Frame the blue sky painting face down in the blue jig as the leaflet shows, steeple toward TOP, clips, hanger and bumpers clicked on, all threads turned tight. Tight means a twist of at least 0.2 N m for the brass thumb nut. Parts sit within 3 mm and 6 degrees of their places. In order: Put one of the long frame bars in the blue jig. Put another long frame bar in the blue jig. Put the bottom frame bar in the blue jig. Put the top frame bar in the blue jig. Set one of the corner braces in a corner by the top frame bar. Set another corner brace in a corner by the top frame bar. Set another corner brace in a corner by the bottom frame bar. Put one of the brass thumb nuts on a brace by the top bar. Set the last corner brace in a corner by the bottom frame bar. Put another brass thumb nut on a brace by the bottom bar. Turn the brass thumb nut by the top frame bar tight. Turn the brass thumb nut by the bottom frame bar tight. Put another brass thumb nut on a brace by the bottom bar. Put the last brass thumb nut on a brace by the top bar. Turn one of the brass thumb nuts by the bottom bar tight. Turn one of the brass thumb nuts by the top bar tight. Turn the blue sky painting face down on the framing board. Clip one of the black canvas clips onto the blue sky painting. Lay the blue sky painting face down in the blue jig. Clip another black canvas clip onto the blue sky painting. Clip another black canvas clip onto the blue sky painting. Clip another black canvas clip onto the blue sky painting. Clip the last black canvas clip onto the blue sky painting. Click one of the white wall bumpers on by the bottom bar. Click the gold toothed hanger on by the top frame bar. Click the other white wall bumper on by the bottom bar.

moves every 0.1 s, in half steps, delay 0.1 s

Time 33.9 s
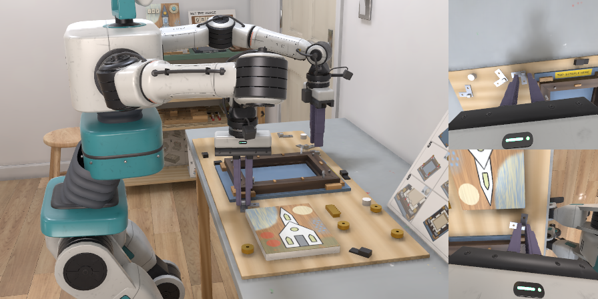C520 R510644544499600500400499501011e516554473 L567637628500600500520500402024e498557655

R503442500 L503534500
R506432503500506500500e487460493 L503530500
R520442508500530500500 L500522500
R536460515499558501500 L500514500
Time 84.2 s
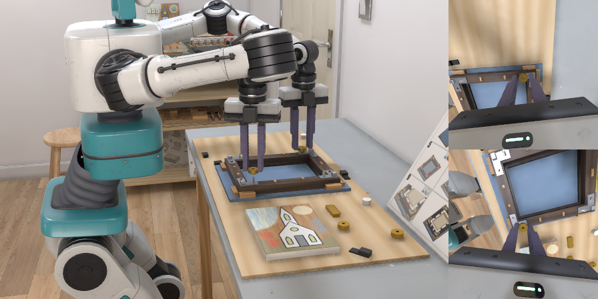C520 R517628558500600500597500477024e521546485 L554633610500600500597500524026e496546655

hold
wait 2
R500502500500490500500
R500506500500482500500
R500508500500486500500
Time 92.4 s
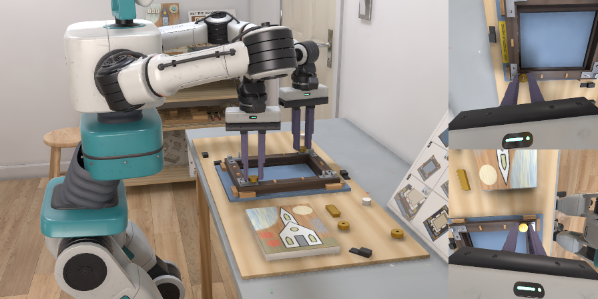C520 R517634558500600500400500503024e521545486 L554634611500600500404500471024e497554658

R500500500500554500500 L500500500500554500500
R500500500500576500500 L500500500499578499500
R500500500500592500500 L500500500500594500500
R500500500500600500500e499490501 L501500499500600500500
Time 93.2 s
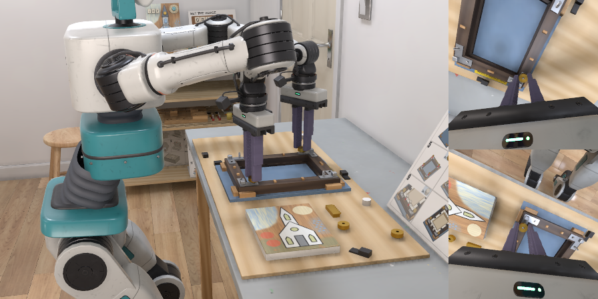C520 R517634558500600500467500595023e521542487 L554634611500600500440500580024e497557658

R500500500500602500500 L500500500500602500500
R500500500500600500500 L500500500500602500500
R500500500500600500500e497486506 L500500500500600500500
R500500500500602500500 L500500500500586500500
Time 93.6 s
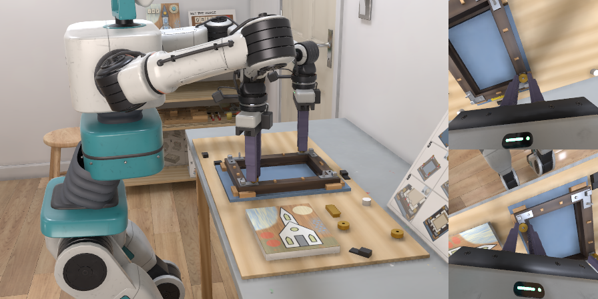C520 R517634558500600500542500591023e520541487 L554634611500600500513500599024e497558659

R501500499499598499500 L500500500500566500500
R501500499500584500500 L500500500500536500500
R500500500500566500510 L500500500500512500506
R500500500500536500506
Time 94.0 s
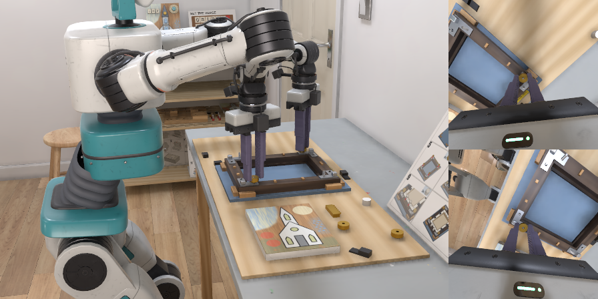C520 R517634558500600500589500545023e520539488 L554634611500600500551500586024e497559659

R500500500500512500500
hold
hold
hold
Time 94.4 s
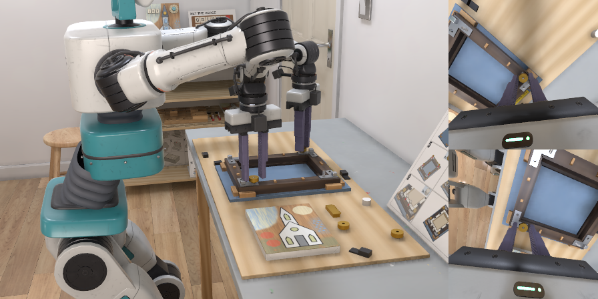C520 R517634558500600500594500535029e520538488 L554634611500600500551500586030e497559659

R500500500500494500500 L500500500500494500500
R500500500500472500500 L500500500500472500500
R500500500500444500500e500498503 L500500500500444500500
R500500500500418500500 L500500500500418500500
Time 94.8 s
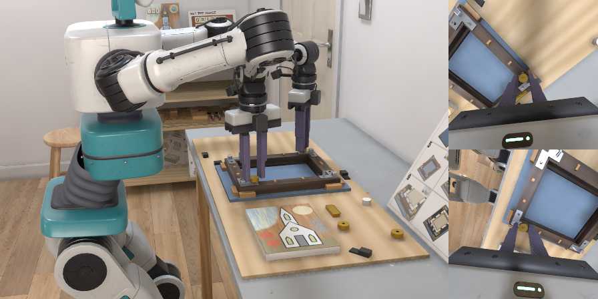C520 R517634558500600500588500548029e520539488 L554634611500600500537500593030e497559659

R500498500500400500500 L500500500500400500500e501488496
R500500500500392500500 L500500500500392500500
R500500500500390500500e503508497 L500498500500390500500
R500500500500390500500 L500498500500390500500
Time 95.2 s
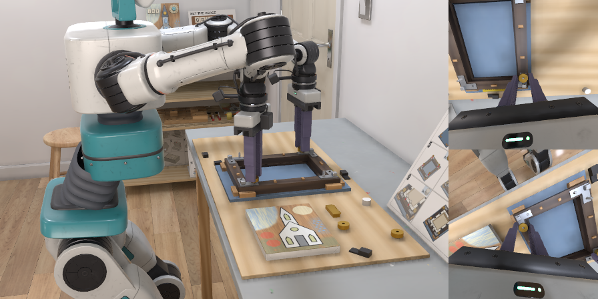C520 R517634558500600500531500595029e520540487 L554634611500600500464500593030e497557658

R500500500500390500500 L500500497500390500500
R500500500500390500500 L499502499500390500500
R500500500500390500500e500504497 L500500500499390499500
R499500499500390500500 L501500501499390499500
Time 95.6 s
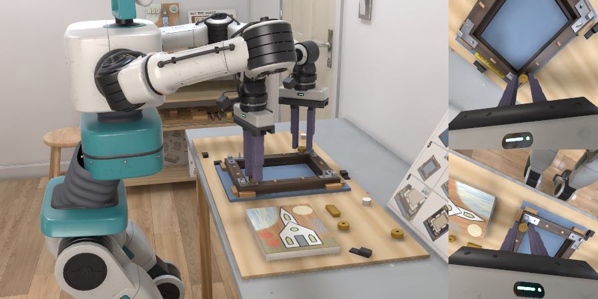C520 R517634558500600500450500587029e521542487 L554634610500600500407500536030e497556658

R500500500500390500500 L500500500500390500500
R500500500500390500500e501506499 L500500500500390500500
R500500500500390500500 L500500500500390500500
R499500501500390500500 L500500500500390500500
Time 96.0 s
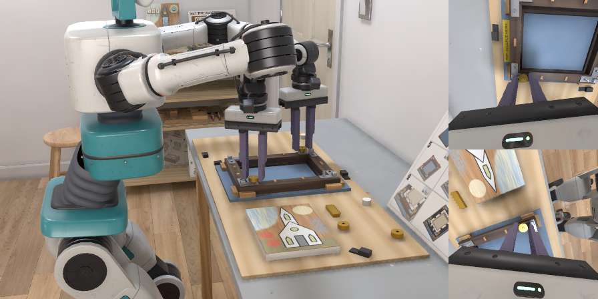C520 R517634558500600500402500522029e521544486 L554634610500600500411500455030e497555658

R500500500501390501500e500506497 L500500500500390500500
R501500499500390500500 L500500500500390500500
R500500500500390500500 L500500500500390500500
R500500500500390500500 L500500500500390500500
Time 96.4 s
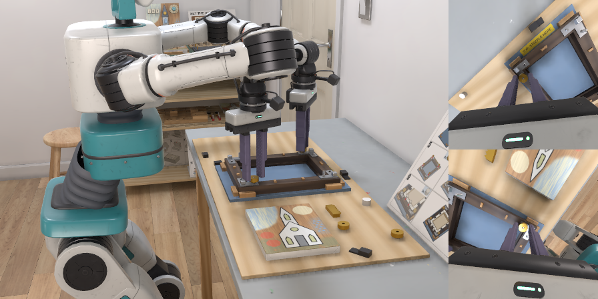C520 R517634558500600500418500442029e521545486 L554634610500600500473500404030e497553657

R500500500500390500500e501502501 L500500500500390500500e499484496
R500502500500390500500 L500500500500390500500
R500500500500390500500 L500500500500390500500
R500500500500390500500 L500500500500390500500
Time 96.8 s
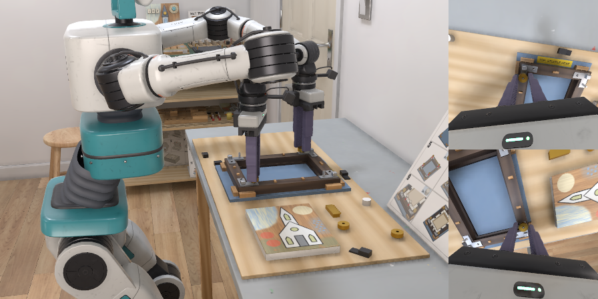C520 R517634558500600500488500401029e521547486 L554634610500600500553500415030e497551656

R500500500500390500500e500500503 L500498500500390500500
R500500500499390499500 L500500500500390500500
R500500500499392499500 L500500500500394500500
R500500500500408500500 L500500500500408500500
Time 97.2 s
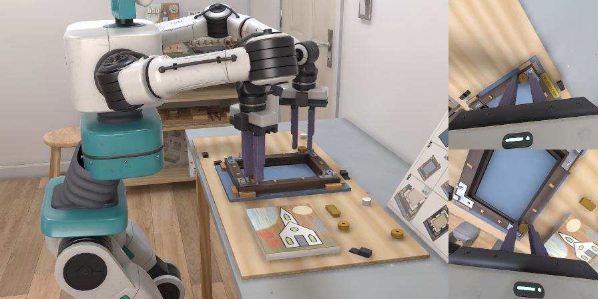C520 R517634558500600500565500424029e522548485 L554634611500600500598500482030e497549656

R500500500500430500491 L499500499500428500491
R500500500500460500500 L499500499500460500500
hold
hold
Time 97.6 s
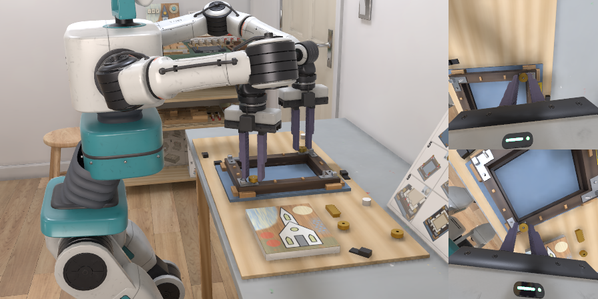C520 R517634558500600500591500459029e522549485 L554634610500600500597500525023e496547655

hold
hold
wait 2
R500500500500528500500e499490501 L501500501501528501500
R500500500500558500500 L501500501501558501500
